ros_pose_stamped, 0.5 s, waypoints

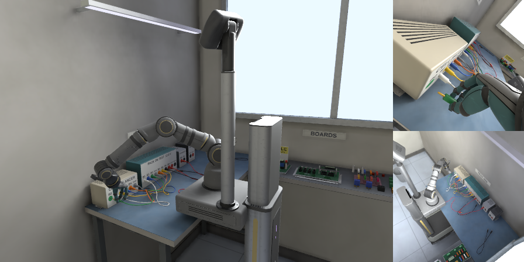R 453 248 56, 15 4 -99, -4 -100 -5, 6, tips 11 28 105, 22 46 105, 2 47 106. Base. Camera -428 993 625, 50 -84 -22, -86 -51 -2
pose: {position: {x: 0.4525, y: 0.2479, z: 0.0563}, orientation: {x: -0.997, y: 0.022, z: -0.075, w: 0.023}}
gripper: {position: 0.0057}
thumb: {thumb_x: 0.0114, thumb_y: 0.0281, thumb_z: 0.1051}
index: {index_x: 0.0215, index_y: 0.0459, index_z: 0.1053}
middle: {middle_x: 0.0025, middle_y: 0.0469, middle_z: 0.1057}
base: {forward: 0.0000, left: 0.0000, turn_left: 0.000}

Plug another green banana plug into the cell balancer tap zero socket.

pose: {position: {x: 0.4543, y: 0.2485, z: 0.0518}, orientation: {x: -0.997, y: 0.021, z: -0.077, w: 0.024}}
gripper: {position: 0.0000}
thumb: {thumb_x: 0.0144, thumb_y: 0.0461, thumb_z: 0.0991}
index: {index_x: 0.0167, index_y: 0.0359, index_z: 0.1008}
middle: {middle_x: 0.0037, middle_y: 0.0395, middle_z: 0.1024}
